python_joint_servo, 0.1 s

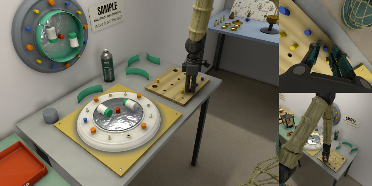R joints 147 22 -28 136 -16 -6 -13, 423 -468 30, -2 0 -100, 10 99 0, 33. Torso joints 630. Base. Camera 577 494 691, 9 -80 -59, -100 -9 -3
arm.servo_j([2.557, 0.389, -0.486, 2.372, -0.280, -0.099, -0.229])
arm.gripper.move(0.033)
torso.move(0.630)
base.move(0.000, 0.000, 0.000)

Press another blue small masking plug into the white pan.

arm.servo_j([2.539, 0.394, -0.480, 2.370, -0.279, -0.082, -0.228])
